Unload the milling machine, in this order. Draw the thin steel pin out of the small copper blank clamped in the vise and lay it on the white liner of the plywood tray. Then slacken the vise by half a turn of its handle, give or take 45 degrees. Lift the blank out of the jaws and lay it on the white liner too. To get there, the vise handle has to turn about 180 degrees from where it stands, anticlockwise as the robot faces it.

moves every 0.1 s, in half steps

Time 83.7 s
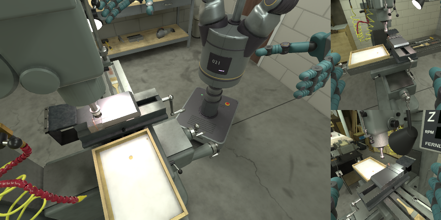C551 R448574462478527406404513526201t500381732i537616735m500616735r463616735e529460567 L598590375405527482485512598202t500620732i537383734m500383734r463383734e685473453

R500498502 L500496502
Li500497499r500497499
R500496504 Li500483493r500483493
L500498504i500472487r500472487
Li500463478r500463478
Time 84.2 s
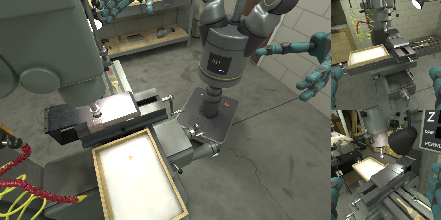C551 R448574462478528406404513526201t500381732i537616735m500616735r463616735e529460567 L598590375405527482485512598202t500620732i537361725m500383734r463361725e685473453

Li500474482r500474482
L502496502i500481485r500481485
hold
hold
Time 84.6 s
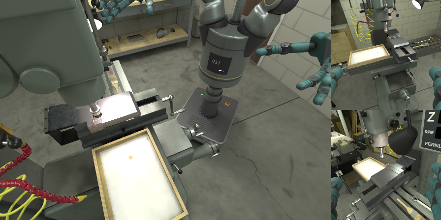C551 R448574462478528406404513526201t500381732i537616735m500616735r463616735e529460567 L598590375405527482485512598202t500620732i537337707m500383734r463337707e685473453

L498498502t500499500m500501500
L492498503t500494500m500506500
L484500502500498500500t500488500m500512500
L470504499t500489500m500512500
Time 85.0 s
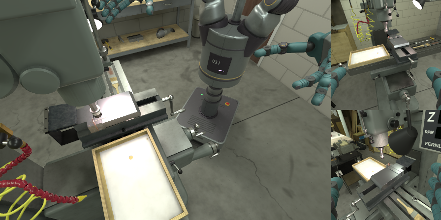C551 R448574462478528406404513526201t500381732i537616735m500616735r463616735e529460567 L595590375405527481484512598189t500611732i537336707m500393735r463336707e685473452

L455508497502496498500t500491500m500511500
L439510495504496496500t500493500m500511500
L425514494504494496500t500494500m500511500
L413516496504492496500t500494499m500511499
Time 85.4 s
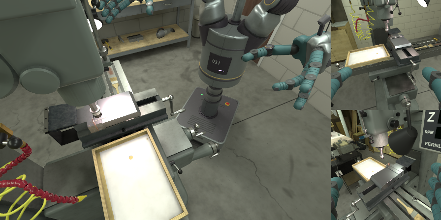C551 R448574462478528407404513527201t500381732i537616735m500616735r463616735e529460567 L581594374407529479482510598167t500602733i537336707m500407735r463336707e683474449

L407518494504492496500t500493499m500511500
L405518493504492496500t500492499m500512500
L405520493504490496500t500491500m500513500
L407518492502490496500t500491500m500512500
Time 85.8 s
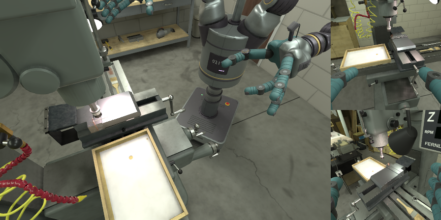C551 R448574462478528407404513527201t500381732i537616735m500616735r463616735e530460567 L560599372408532476477507597142t500593732i537336707m500422734r463336707e678476441

L407518494501492494500t500491500m500512500
L407518492503492494500t500491500m500512500
L406518491504490496500t500490500m500512500
L405518493504490496500t500490500m500512500
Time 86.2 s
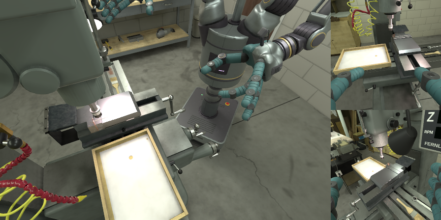C551 R448574462477528407404513527201t500381732i537616735m500616735r463616735e530460567 L539604370411535472472506596117t500582732i537336707m500437734r463336707e670480432

L405518493504490496500t500489500m500512500
L405516493504492496500t500489500m500512500
L406516491504492496500t500490500m500512500
L407518492504492496500t500490500m500512500
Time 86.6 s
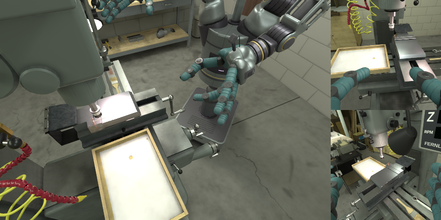C551 R448574462477528407404513527201t500381732i537616735m500616735r463616735e530460567 L519608368413539469467503594091t500570732i537336707m500451735r463336707e657484423

L404516491502490496500t500488500m500512500e418518467
L404516491502490496500t500488500m500511500
L404516491504490496500t500488500m500505500
L406518491504492496500t500488500m500504500
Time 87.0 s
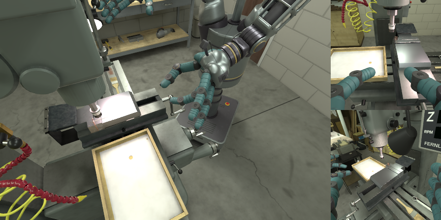C551 R448574462477528407405513527201t500381732i537616735m500616735r463616735e530460567 L497613366416542465462501593066t500557732i537336707m500462734r463336707e639488417

L408516490504492496500t500488500
L419514493502492496500t500488500e411518498
L429514494502492496500t500488500e412512508
L433514494502492498500t500497499i500501501m500506499r500501501e398506524
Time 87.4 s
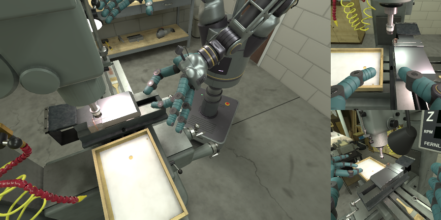C551 R448574462477528407404513527201t500381732i537616735m500616735r463616735e530460567 L480617364419545463458500591050t500543732i537336707m500464734r463336707e621491417

L426514490502494498500t500499500i500499500m500500501r500499500e379504538
L424518488500494498500t500499500m500499500e376508544
L426520488t500493499i500504503m500506498r500504503e386516539
L434522489498494498500t500499500i500501500m500499500r500501500e399522534
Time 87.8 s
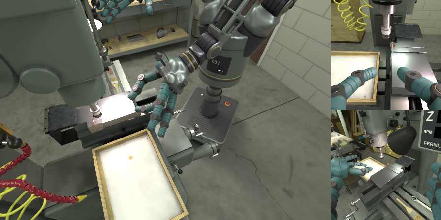C551 R448574462477528407405513527201t500381732i537616735m500616735r463616735e530460567 L463623363420547462457499590044t500540732i537338709m500468733r463338709e599493424

L441520491498496498500t500499500i500499499m500499500r500499499e412528526
L445520490t500499500m500495501e422532521
L449520490e432534518
L453518491e439532515
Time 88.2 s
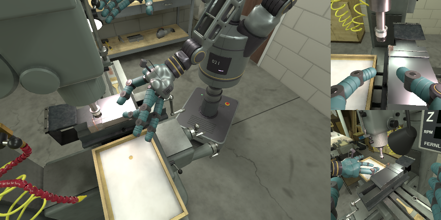C551 R448574462477528407404513527201t500381732i537616735m500616735r463616735e530460568 L451628361421547461456500590047t500540732i537336706m500464734r463336706e585499427

L461514494e451528512
L473508495e461522510
L486504498e469516512
L494500497e475510511
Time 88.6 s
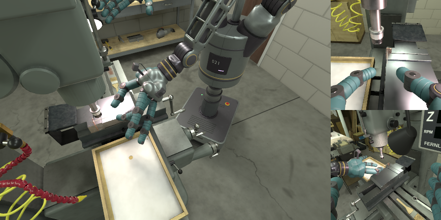C551 R448574462478528406404513527201t500381732i537616735m500616735r463616735e530460568 L445630360421547461456500590047t500539732i537336706m500464734r463336706e577503429

Le485508508
L502496500
hold
hold
